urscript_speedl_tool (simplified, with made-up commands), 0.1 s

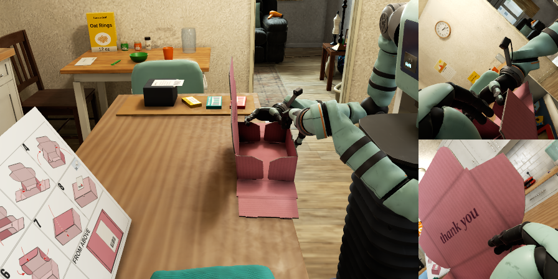R 152 426 1012, -8 1 -100, -99 -11 8, 81, tips 13 -10 103, 18 89 104, 3 89 106. L 208 425 926, -14 88 45, 24 47 -85, 50, tips 13 -8 105, 17 -70 105, 3 -71 105. Base. Camera 1363, -1 42 91, 100 2 0

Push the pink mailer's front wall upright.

right: speedl(in_tool([0.000, 0.000, 0.000, 0.00, 0.00, 0.00]), a=5)
right: rq_move(0)
right: set_thumb([0.000, 0.000, 0.000])
right: set_index([0.000, 0.000, 0.000])
right: set_middle([0.000, 0.000, 0.000])
left: speedl(in_tool([0.002, 0.061, -0.042, 0.00, 0.00, 0.00]), a=5)
left: rq_move(98)
left: set_thumb([0.000, 0.000, 0.000])
left: set_index([0.000, 0.000, 0.000])
left: set_middle([0.000, 0.000, 0.000])
set_base([0.000, 0.000, 0.00])
